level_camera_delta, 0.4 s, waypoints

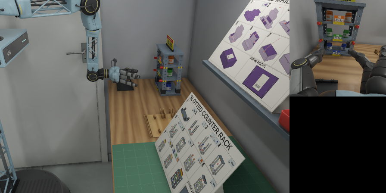R -43 591 1487, 99 3 14, 14 -3 -99, 78, tips 0 -51 176, 30 125 157, 0 50 179, -30 125 157. Base. Camera 1509, 1 45 89, 100 -3 0

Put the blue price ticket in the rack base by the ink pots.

R466471494505499487502t500499500i500500501m500501500r500500500 B500500500
